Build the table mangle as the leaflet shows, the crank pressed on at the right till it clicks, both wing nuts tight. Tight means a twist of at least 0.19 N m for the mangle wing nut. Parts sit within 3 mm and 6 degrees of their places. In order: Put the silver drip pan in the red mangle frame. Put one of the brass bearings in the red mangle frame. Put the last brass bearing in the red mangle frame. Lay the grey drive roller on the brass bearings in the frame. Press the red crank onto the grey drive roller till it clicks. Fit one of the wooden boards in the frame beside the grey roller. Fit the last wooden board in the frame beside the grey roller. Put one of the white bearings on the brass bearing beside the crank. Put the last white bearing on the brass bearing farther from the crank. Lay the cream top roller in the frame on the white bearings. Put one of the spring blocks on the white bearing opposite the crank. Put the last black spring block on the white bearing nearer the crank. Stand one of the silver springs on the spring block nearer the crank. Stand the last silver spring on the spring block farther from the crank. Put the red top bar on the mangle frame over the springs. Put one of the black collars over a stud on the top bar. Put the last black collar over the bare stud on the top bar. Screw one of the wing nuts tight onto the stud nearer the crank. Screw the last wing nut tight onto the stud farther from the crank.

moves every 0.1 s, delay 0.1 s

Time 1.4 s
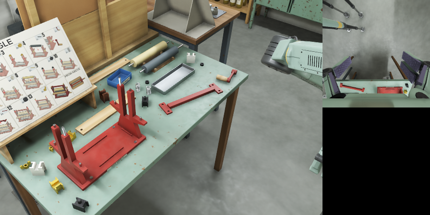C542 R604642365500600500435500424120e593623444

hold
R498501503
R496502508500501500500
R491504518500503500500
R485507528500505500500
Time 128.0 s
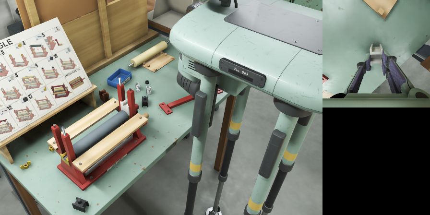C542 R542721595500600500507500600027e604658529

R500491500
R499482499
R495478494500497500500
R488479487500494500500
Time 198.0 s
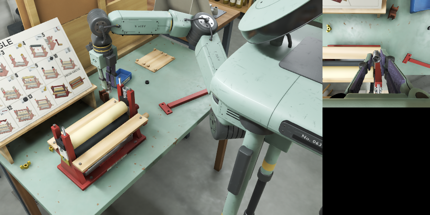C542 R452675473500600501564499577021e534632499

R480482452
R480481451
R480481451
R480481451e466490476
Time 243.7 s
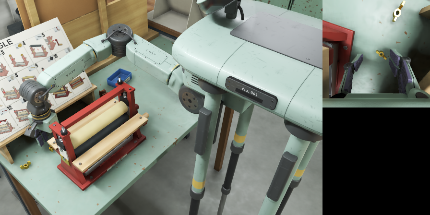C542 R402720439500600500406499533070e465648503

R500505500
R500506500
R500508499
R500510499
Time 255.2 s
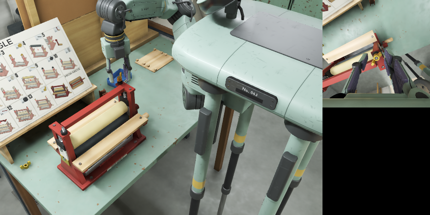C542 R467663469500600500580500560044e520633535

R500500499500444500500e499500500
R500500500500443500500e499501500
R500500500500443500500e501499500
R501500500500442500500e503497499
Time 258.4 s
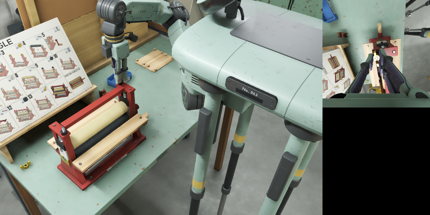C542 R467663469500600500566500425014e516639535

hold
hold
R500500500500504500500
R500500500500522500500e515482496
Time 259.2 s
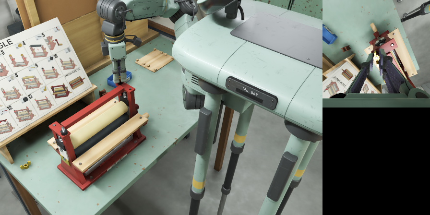C542 R467663469500600500511500401013e527626532

R500500500500553500500e507491496
R500500500500554500500e500500500
R500500499500554500500e497502501
R499500499500554500500e499500500
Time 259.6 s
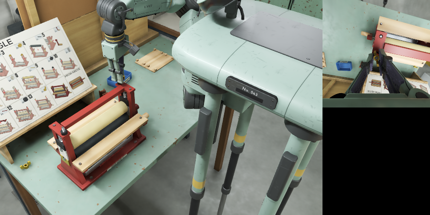C542 R467663469500600500438500422013e529624531

R499500499500555500500e499500500
R499500499500554500500e497503501
R499500500500555500500e500499499
R499500500501553500500e500498499
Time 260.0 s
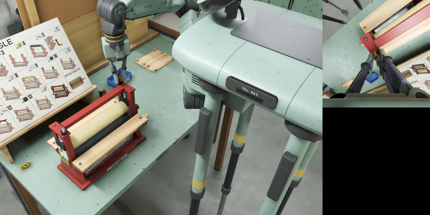C542 R467663469501600500401501490013e529624531

R499500500501554500500e500498499
R499500500500554501500e500499499
R499500500500554501500e499500499
R498500500500554500500e497502501
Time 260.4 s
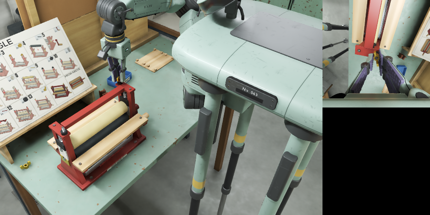C542 R467663469501600500423500564013e529623531

R498500500501553501500e499500500
R499500500501553501500e499500500
R499500501501555500500e498502501
R499500501501554500500e501499500
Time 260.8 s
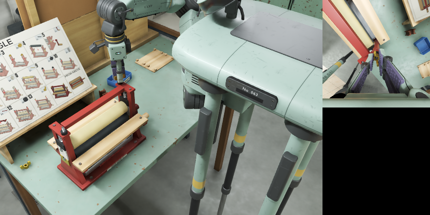C542 R467663469501600500491500600013e528624531

R499500501501554501500e501498499
R499500501501554500500e502497499
R499500501501553500500e501498499
R499500501501554500500e500500500
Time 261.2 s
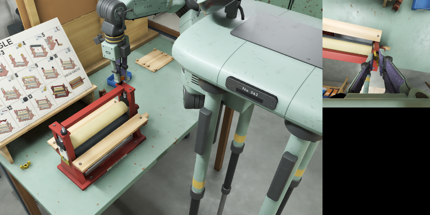C542 R467663469501600500565500576013e529623531

R499500501501553500500e498502501
R500500501501554500500e500500500
R500500501501555500500e507490495
R500500501501554500500e510486493
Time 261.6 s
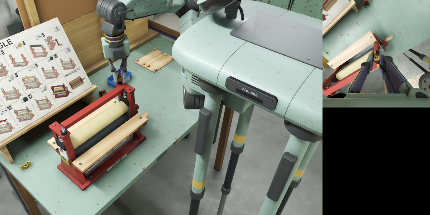C542 R467663469500600500600500508013e530622530

R500500501501551500500e510486492
R500500501501532500500
hold
hold
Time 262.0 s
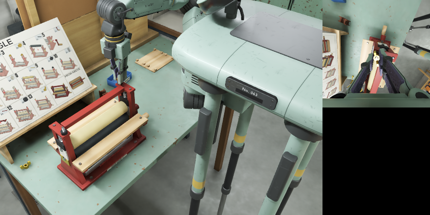C542 R467663469500600500588500452013e533618528

R500500500500500500500
hold
R500500500500500500531
hold
hold
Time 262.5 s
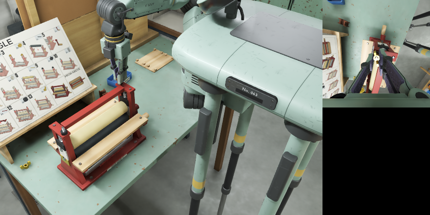C542 R467663469500600500587500451016e533618528

hold
hold
hold
R500500500500496500500
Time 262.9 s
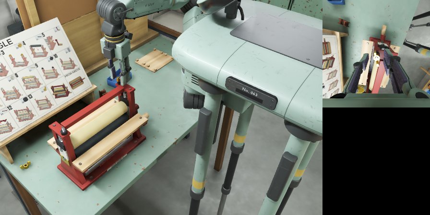C542 R467663469500600500587500451045e533618528

R500500500500476500500
R500500500500456500500e476529516
R500500500500446500500
R500500500500443500500
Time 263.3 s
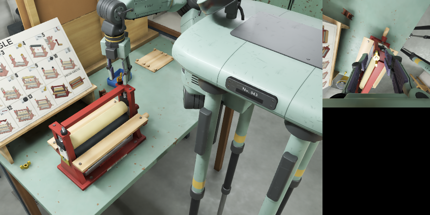C542 R467663469500600500600500492044e525628533

R500500500500443499500e483519506
R500500500500443499500e493506501
R500500500501443500500e497502500
R500500500500444500500e500500500
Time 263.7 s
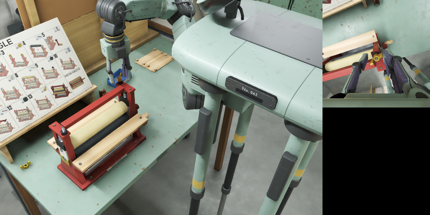C542 R467663469501600500572499569044e520633535

R500500500500443500500e502497499
R500500500500444500500e502497499
R500500500500443500500e499501500
R500500500500443500500e500501500
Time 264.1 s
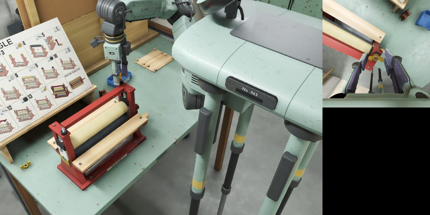C542 R467663469500600501498499600044e520633534

R500500500500443500500e501499500
R500500500500444500500e498502501
R500500500500443499500e498502501
R500501500500443499500e500500500
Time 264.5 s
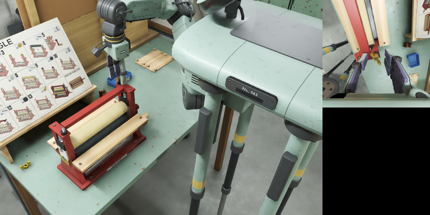C542 R467663469500600500424500565044e520634535

R500500500500443500500e503497499
R500500500500442500500e501500500
R500500500500443500500e498502500
R500500500500444499500e499500500
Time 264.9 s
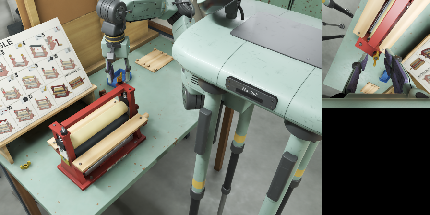C542 R467663469500600501401500486044e520634535

R500500500500444499500e502496499
R500500500500442500500e503497499
R500500500499444500500e499503501
R500500500500443500500e499502501
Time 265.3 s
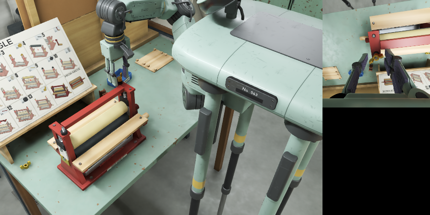C542 R467663469500600501443500418044e520633535

R500500500500443500500e501498499
R500500500500442500500e498502500
R500500500500442499500e494506501
R500500500500446500500e485515502
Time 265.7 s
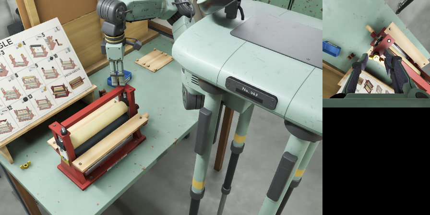C542 R467663469500600500523500403044e519635535

R500500500500467500500
R500500500500487500500
R500500500
R500500500500500500460
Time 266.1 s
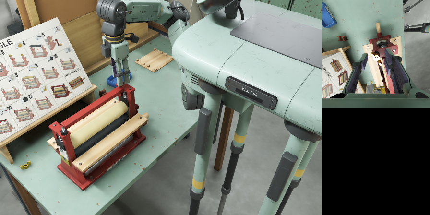C542 R467663469500600500560500420044e516639535

R500500500500500500460
R500500500500500500460
R500500500500500500463
hold
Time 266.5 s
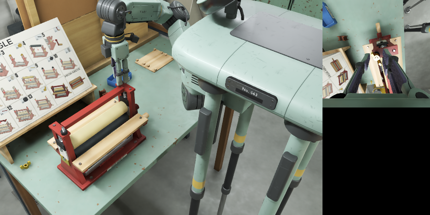C542 R467663469500600500560500420025e516639536

hold
hold
hold
hold
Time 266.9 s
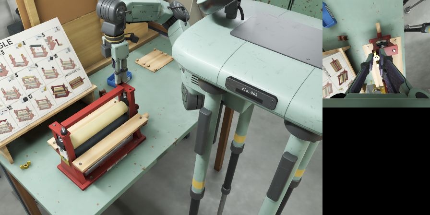C542 R467663469500600500560500420014e516639536

hold
R500500500500504500500
R500500500500524500500
R500500500500545500500e526470493
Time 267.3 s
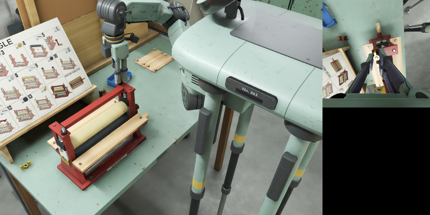C542 R467663469500600500555500416013e518637535

R500500500500555500500
R500500500500556500500
R500500500500555500500e515481492
R500500500500557500500e506491496
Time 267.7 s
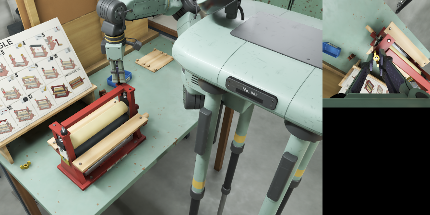C542 R467663469500600500479500402013e528624531

R500500500500557500500e502496498
R499500499501557500500e500499500
R499500499500557500500e498502500
R499500499500557500500e498502501
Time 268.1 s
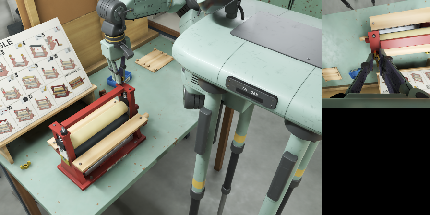C542 R467663469501600500414501449013e529623531

R499500500500557501500e498502501
R499500500500556501500e500500500
R499500500501556501500e500499499
R499500500501557501500e499501500
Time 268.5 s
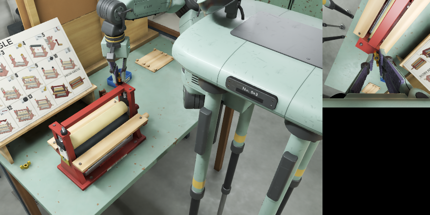C542 R467663469501600500405501530013e529623531

R499500500501557501500e498502501
R498500500500557501500e497502501
R498500500501556501500e501497499
R499500500501556501500e502497498
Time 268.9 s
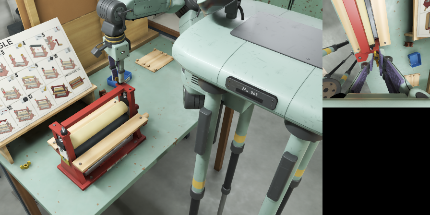C542 R467663469501600500458500591013e529623531

R499500501501557500500e500499499
R499500501500556500500e499502501
R499500501501557500500e498502501
R499500501501557500500e500499500
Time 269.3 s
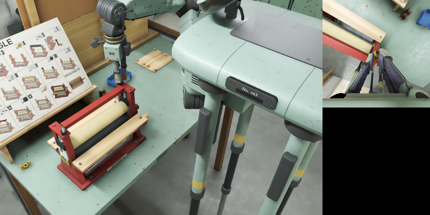C542 R467663469501600500539500592013e529624531

R499500501501557500500e502497499
R499500501501557500500e500499500
R500500501501556500500e499501500
R500500501501556500500e501498499
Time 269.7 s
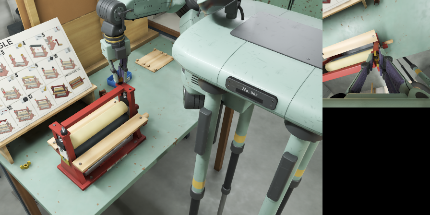C542 R467663469500600500594500533013e529624531

R500500501501557500500e508488494
R500500501501553500500
R500500500501533500500
R500500500501513500500
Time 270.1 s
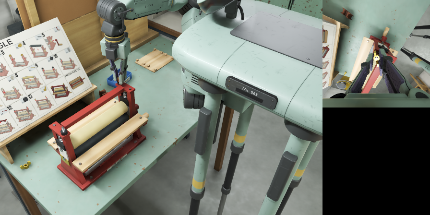C542 R467663469500600500590500457013e534617527

hold
hold
R500500500500500500531
hold
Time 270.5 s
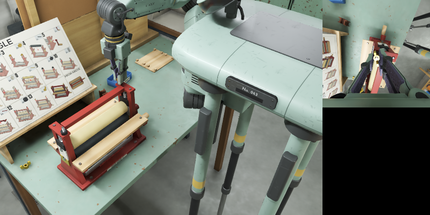C542 R467663469500600500588500453013e535616527

hold
hold
hold
hold
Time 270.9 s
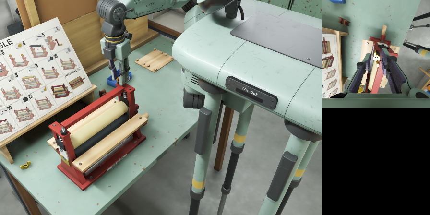C542 R467663469500600500588500453037e535616527

hold
hold
R500500500500496500500e496505503
R500500500500476500500e486518511
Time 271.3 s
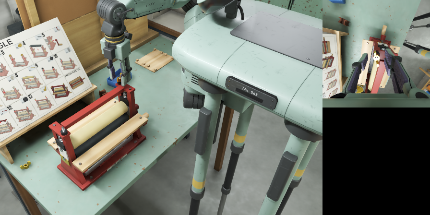C542 R467663469500600500589500455044e534617527

R500500500500456500500
R500500501500446500500e471535516
R500500500500444499500
R500501500500443499500e479524508
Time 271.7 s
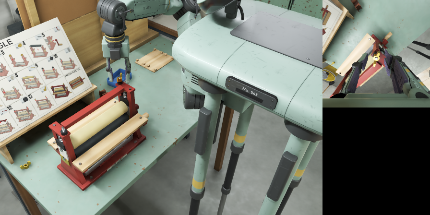C542 R467663469500600500597500526044e523631534

R500501500500443500500e492508502
R500500500500443500500e497502500
R500499499500442500500e499500500
R500500500500442500500e501498499
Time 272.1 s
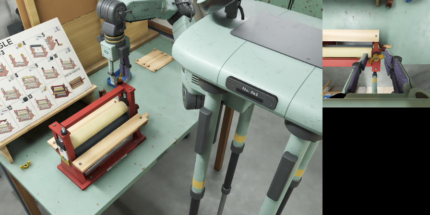C542 R467663469500600500545500589044e520633535

R500500500500444500500e503496499
R500500500500443500500e499501500
R500500500500444500500e498503501
R500500500500444500500e500500500
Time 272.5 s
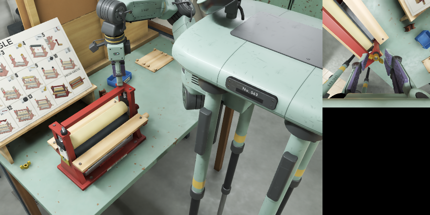C542 R467663469500600500465500594044e520633535

R500500500500443500500e499501500
R500500500500443500500e498502500
R500500500500443499500e500500500
R500500500500443499500e502497499
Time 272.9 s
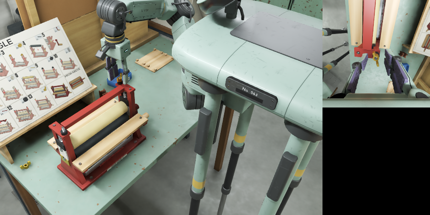C542 R467663469500600501407500536044e520634535

R500500500500444500500e503497499
R500500500500444500500e500501501
R500500500500444500500e499501501
R500500500500443500500e501499500
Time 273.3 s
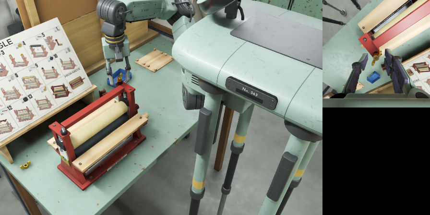C542 R467663469500600501410500456044e520633535

R500500500500443499500e503496499
R500500500500444499500e498502500
R500500500500443500500e498503501
R500500500500443500500e501499500
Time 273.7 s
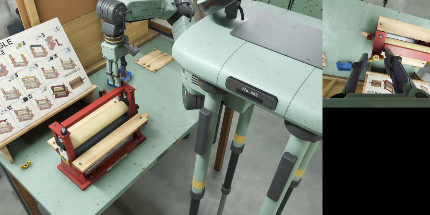C542 R467663469500600500473500404044e520634535

R500500500500443500500e499501500
R500500500500443499500e489511502
R500500500500447500500e489513503
R499501500500467500500e495506501
